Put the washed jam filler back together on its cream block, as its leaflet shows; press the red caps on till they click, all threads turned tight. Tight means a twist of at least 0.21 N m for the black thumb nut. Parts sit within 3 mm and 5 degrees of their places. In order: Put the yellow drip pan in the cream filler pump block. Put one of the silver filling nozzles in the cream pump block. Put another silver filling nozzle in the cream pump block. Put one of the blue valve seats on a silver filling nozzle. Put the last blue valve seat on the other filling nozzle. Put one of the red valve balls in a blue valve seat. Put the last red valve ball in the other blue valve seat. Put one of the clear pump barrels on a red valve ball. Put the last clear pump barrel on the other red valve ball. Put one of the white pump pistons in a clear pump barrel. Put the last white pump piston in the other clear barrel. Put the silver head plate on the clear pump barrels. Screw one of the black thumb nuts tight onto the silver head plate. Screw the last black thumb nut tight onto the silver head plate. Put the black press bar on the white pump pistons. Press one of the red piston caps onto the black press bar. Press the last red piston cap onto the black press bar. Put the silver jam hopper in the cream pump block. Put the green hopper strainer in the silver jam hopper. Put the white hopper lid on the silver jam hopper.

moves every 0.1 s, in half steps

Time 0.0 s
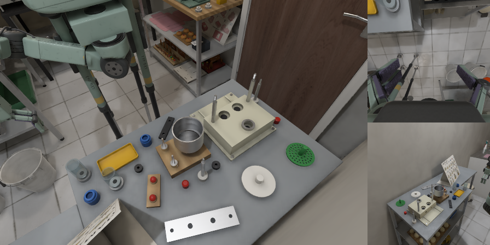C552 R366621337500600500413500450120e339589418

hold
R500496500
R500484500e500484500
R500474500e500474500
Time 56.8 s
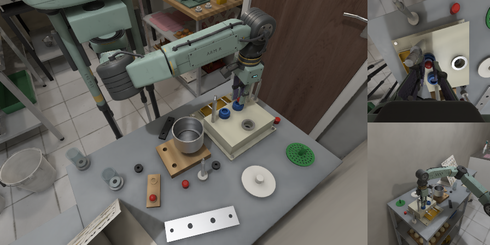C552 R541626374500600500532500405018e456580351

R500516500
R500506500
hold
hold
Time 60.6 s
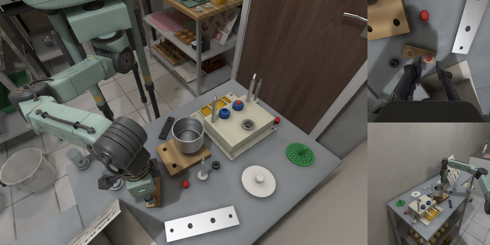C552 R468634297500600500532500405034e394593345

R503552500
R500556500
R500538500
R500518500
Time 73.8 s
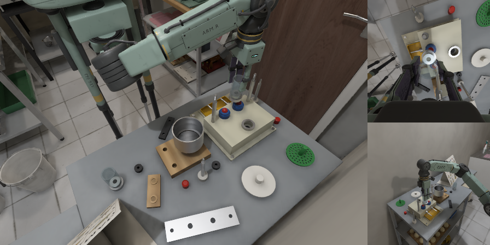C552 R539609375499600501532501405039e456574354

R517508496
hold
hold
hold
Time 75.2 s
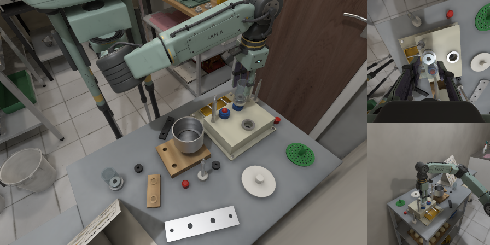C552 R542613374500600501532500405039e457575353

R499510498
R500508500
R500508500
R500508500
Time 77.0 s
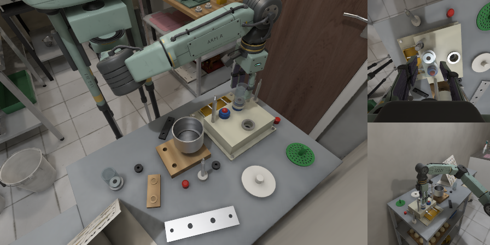C552 R541613374500600501532500405052e457577353

R487446492e491472511
R470452479497500500505
R440460457
R410470444497500500500e411492475
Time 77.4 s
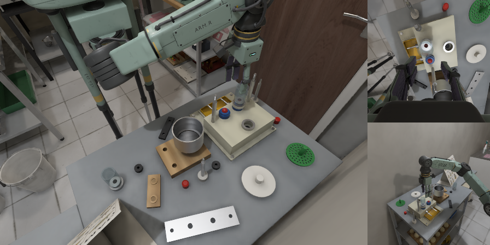C552 R532604368501600499532499405057e451572353

R392480435497500500500e389496471
R387486438497500500500e385502477
R385494442e386512481
R382500444498500501500e386520485
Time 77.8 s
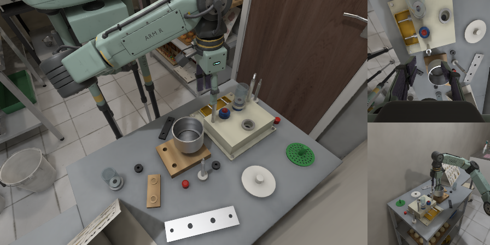C552 R509601356502600497532497405057e427573348

R381504450e388524491
R380508456e390530497
R380512460e388522511
R377516462502500503500e379508530
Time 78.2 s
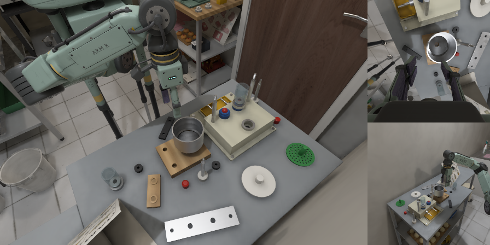C552 R483603346502600497532496405057e402578348

R379520468e383504542
R380522470e386506550
R379526468502500503500e390508556
R379528468504500502500e398508563
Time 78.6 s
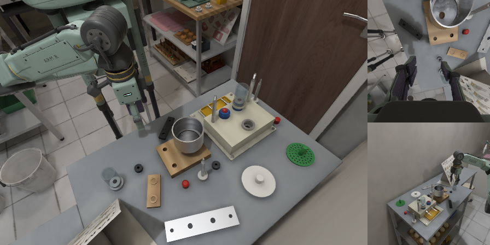C552 R458608340501600498532498405057e378580358

R380532470504500502500e406512567
R383534471e416510572
R381538467e423512575
R386538468501500502500e436508573
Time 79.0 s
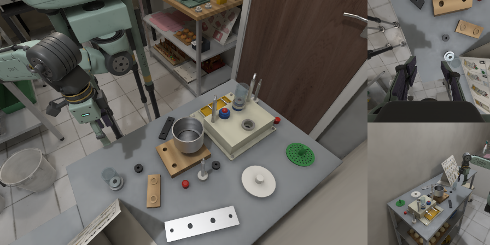C552 R432615333501600500532499405058e359583373

R402536469e452512557
R420530474
R453518482
R484506494
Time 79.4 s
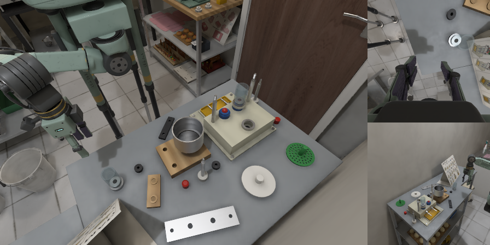C552 R418621329501600500532500405058e350587382

R500500500500500503500
hold
hold
B503504500
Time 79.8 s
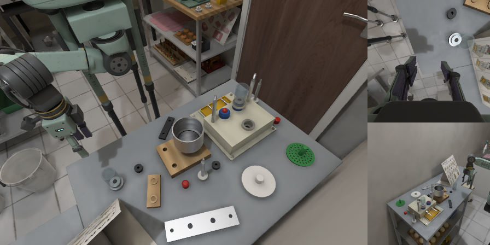C552 R418621329500600500532500405057e351587382

B509511500
B516520500
B521527500
B525533500
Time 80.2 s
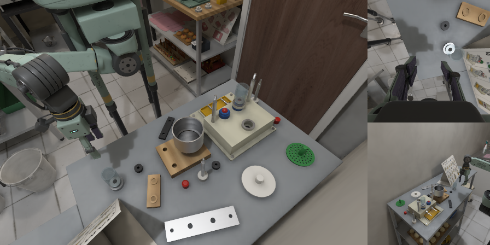C552 R430621327500600500532500405058e360587381

B529537501
B531539501
B531539500
B530538500
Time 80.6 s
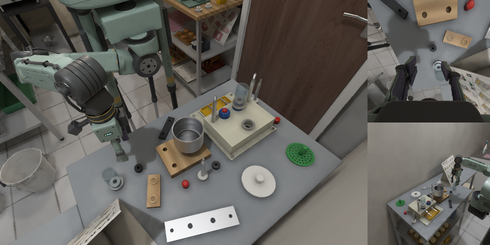C552 R451621324500600500532500405057e380587378

B527535500
B524530501
B519524500
B513516500
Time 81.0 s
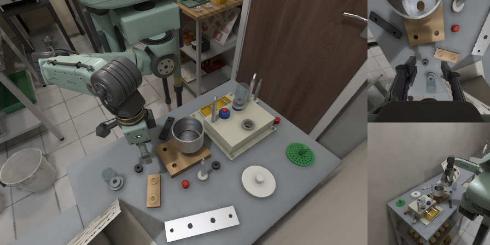C552 R466621322500600500532500405057e397587375

B506508500
hold
hold
hold
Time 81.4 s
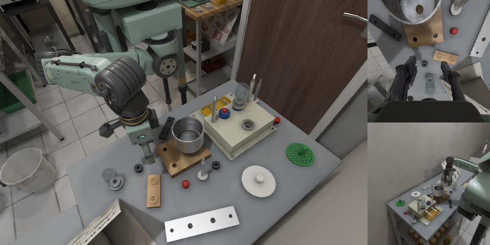C552 R467621322500600500532500405057e400587375

hold
hold
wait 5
R465502488e489480530
R428506475e480486544
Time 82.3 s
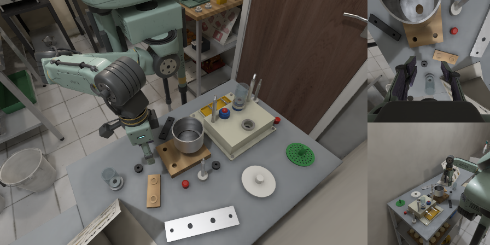C552 R465621321500600500533500405057e399585377

R399508462e473510541
R391514455499500498500e476520532
R399514454e486494532
R416512462500500503500e495486523
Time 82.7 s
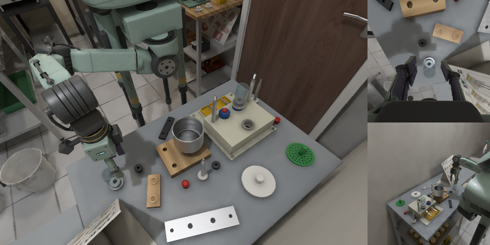C552 R444623313501600500532500405057e394586385

R451506476e500492507
Re500498503
R499500498
hold
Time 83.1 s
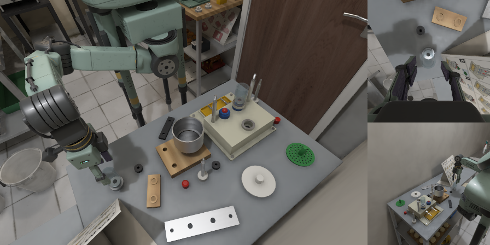C552 R438624310500600500533500405057e394585386

hold
hold
hold
R500528500
R498554501500502500500
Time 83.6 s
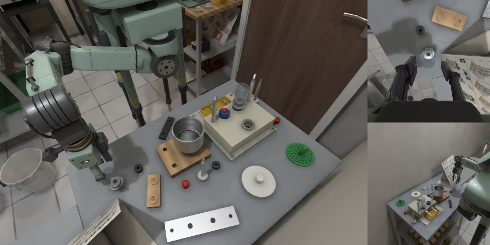C552 R438626310499600500532500405057e394586386

R498556501e489526505
R498540501e493514505
R500520500
hold
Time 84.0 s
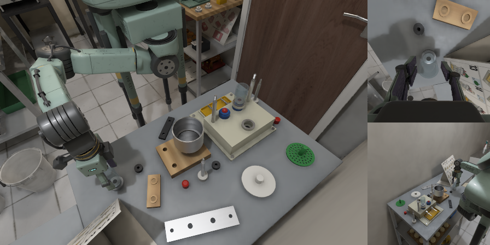C552 R437635310499600500532500405058e392590386

hold
R501500502500500500460
R500500500500500500460
R500500500500500500460
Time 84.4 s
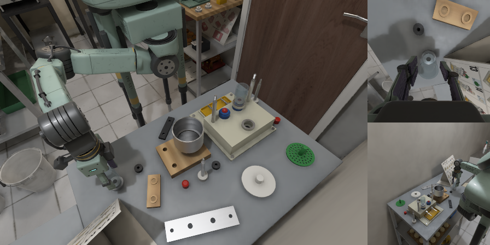C552 R437635310499600500532500405050e392590386

R500500500500500500460
R500500500500500500460
R500500500499500498460
hold
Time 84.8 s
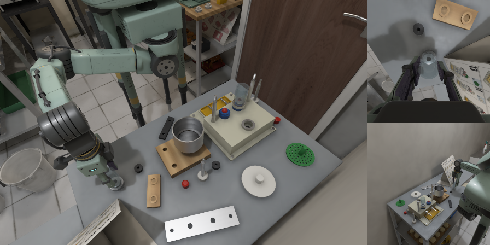C552 R437635310500600500532500405039e392591387

hold
hold
hold
R503470500
R509440499
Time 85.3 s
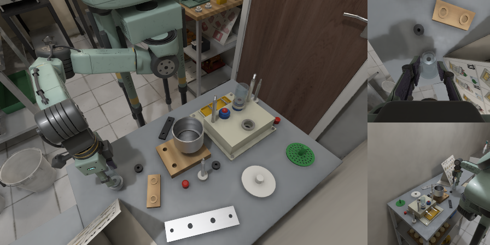C552 R438631310500600500532499405039e392590387

R534414496502500499500e526452479
R560406494503500498500e540442464
R584412494503500498500
R599426493505500497500
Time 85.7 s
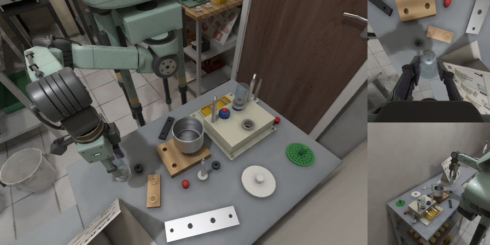C552 R451613309502600502531501405039e400580380

R610440495504500495500e553486430
R615448496504500495500e557500422
R616458501504500495500e560492433
R620460506504500495500e566476445
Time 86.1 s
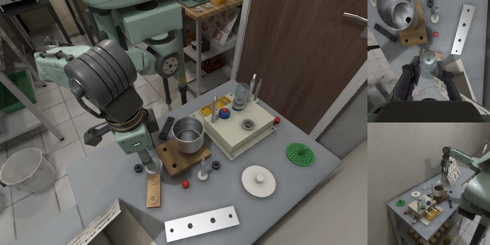C552 R476602308505600505532503405039e412577365

R621462512504500495500e568472454
R616466515504500495500e568484454
R617470522e569484458
R616470532502498496500e568476468
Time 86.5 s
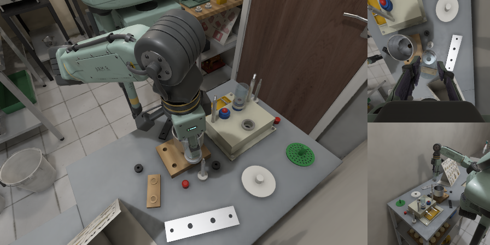C552 R501596312507599507532505405039e427572355

R610468547e562468483
R600468561499500498500e557472486
R586472579498500501500e549490482
R573474595497500502500
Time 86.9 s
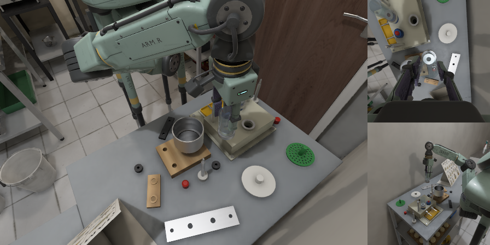C552 R521589326507600506532504405039e439567351

R551482606498500504500e530494491
R538490615496500505500e522492497
R522510617496500505500e514500495
R511530615495500506500e510510490
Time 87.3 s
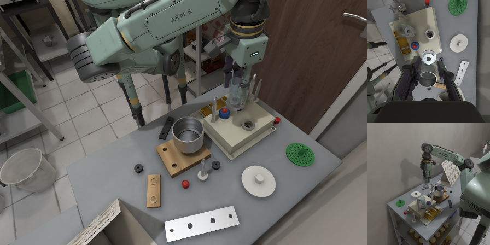C552 R529589351503600502532501405039e444565351

R501558598496500505500
R496582577499500506500
R493590549501500504500e486520490
R494584526e486522490
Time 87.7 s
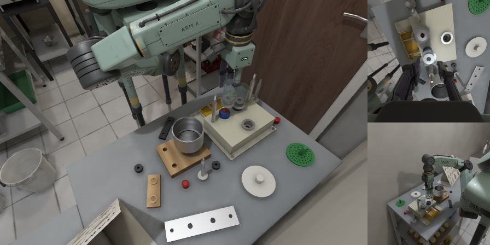C552 R528606365500600500532500405039e444569349

R496552508
R498518501
hold
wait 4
R500500500
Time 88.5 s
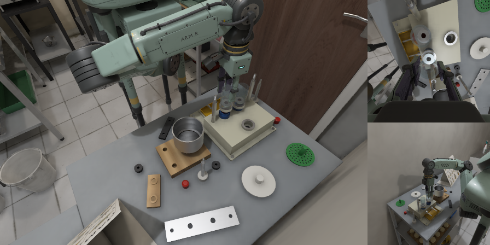C552 R528610366500600500532500405039e442571348

R499504498
R499506498
R500508500
R500510500
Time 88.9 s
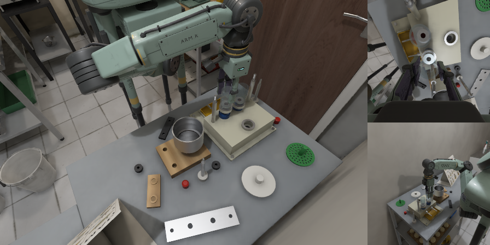C552 R528611366500600500532500405039e442571347

R500512500
R500512500
R500510500
R500510500
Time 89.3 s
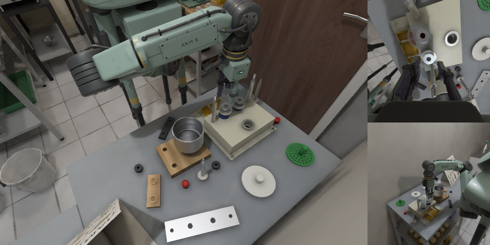C552 R528614366500600500532500405039e442573347

R500510500
R500510500
R500510500
R500508500
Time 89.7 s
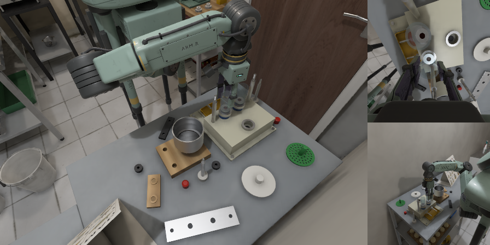C552 R528616365500600500532500405039e442574346

hold
hold
R500502500498500501513
hold
hold
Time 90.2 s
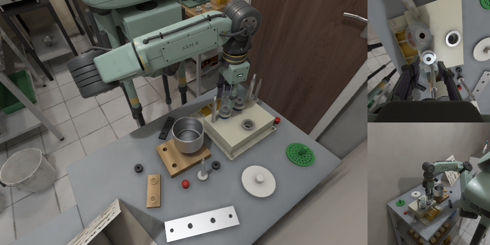C552 R528616365499600500532500405044e442573346

hold
hold
hold
R498478501
